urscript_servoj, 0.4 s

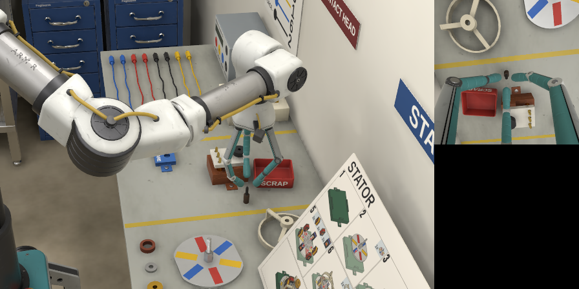R joints 50 43 -50 78 -120 93 65, 573 -269 66, 0 0 -100, -75 66 0, 22, tips 0 -18 200, 15 8 199, -15 8 199. Torso joints 449. Base. Camera 165 -1340 1018, 24 76 -60, 96 -27 4
servoj([0.8645, 0.7492, -0.8708, 1.3677, -2.0972, 1.6186, 1.1402])
rq_move(223)
set_thumb([0.000, -0.018, 0.200])
set_index([0.015, 0.008, 0.199])
set_middle([-0.015, 0.008, 0.199])
set_torso([0.449])
set_base([0.000, 0.000, 0.0000])

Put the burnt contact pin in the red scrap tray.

servoj([0.8438, 0.7351, -0.8790, 1.3329, -2.1130, 1.5777, 1.1262])
set_thumb([0.000, -0.018, 0.199])
set_index([0.015, 0.009, 0.200])
set_base([0.000, 0.000, 0.0002])
